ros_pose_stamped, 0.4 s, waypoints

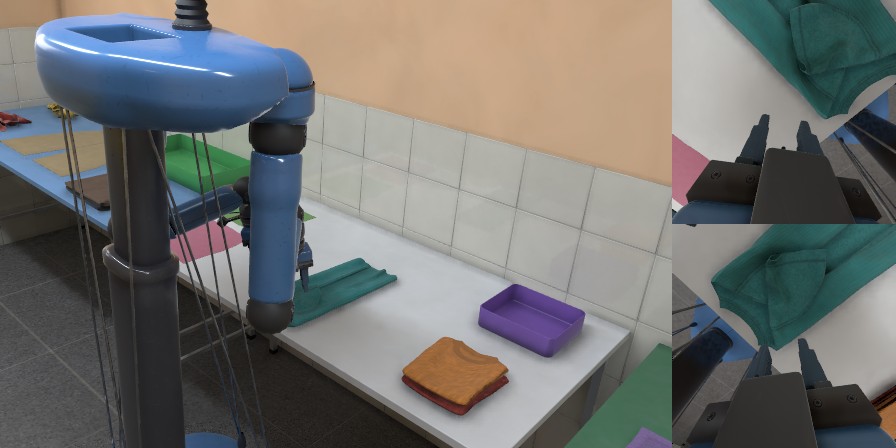R 280 -56 101, 17 3 -99, 89 -44 14, 40. L 311 127 104, 21 -1 -98, -83 -54 -17, 41. Base. Camera -718 -1178 953, 65 64 -40, 72 -69 5
right_pose: {position: {x: 0.2801, y: -0.0561, z: 0.1015}, orientation: {x: 0.844, y: 0.529, z: 0.078, w: 0.033}}
right_gripper: {position: 0.0400}
left_pose: {position: {x: 0.3108, y: 0.1272, z: 0.1038}, orientation: {x: -0.872, y: 0.478, z: -0.095, w: 0.044}}
left_gripper: {position: 0.0412}
base: {forward: 0.0000, left: 0.0000, turn_left: 0.000}

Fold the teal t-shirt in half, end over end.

right_pose: {position: {x: 0.2655, y: -0.0703, z: 0.0729}, orientation: {x: 0.736, y: 0.677, z: 0.014, w: 0.007}}
right_gripper: {position: 0.0405}
left_pose: {position: {x: 0.2695, y: 0.0883, z: 0.0731}, orientation: {x: -0.746, y: 0.666, z: -0.017, w: 0.009}}
base: {forward: 0.0001, left: 0.0000, turn_left: 0.000}
